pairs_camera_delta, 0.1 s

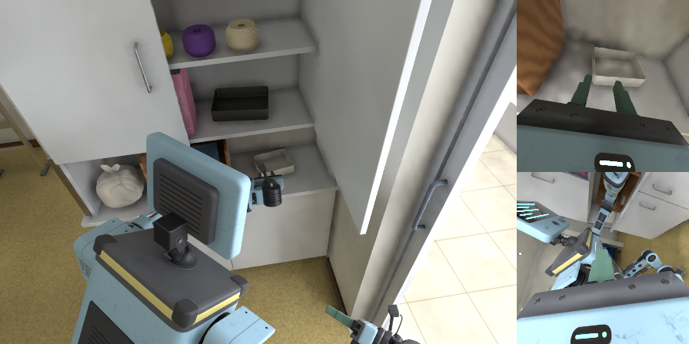R 192 369 882, -79 -35 50, 38 37 85, 0. L 33 13 1412, -8 -34 94, 99 -13 4, 40. Camera 1108, -6 -71 -70

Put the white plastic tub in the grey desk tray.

R: position x=+0 y=+0 z=+0 grip=+1 | L: position x=-7 y=-17 z=+25 rotation rx=-3.1 ry=-4.6 rz=-5.6
